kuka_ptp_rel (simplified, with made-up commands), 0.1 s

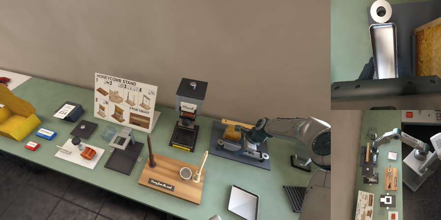R joints -26 59 15 83 1 41 81, 509 386 862, -16 19 -97, 74 67 1, 46. Torso joints 606. Base. Head 60 47. Camera -36 219 1617, 35 59 -73, 86 -51 0

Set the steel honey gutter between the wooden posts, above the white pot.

PTP_REL {A1 -0.52, A2 -2.47, A3 0.15, A4 2.38, A5 0.43, A6 -0.15, A7 0.79}
GRIP(35.3)
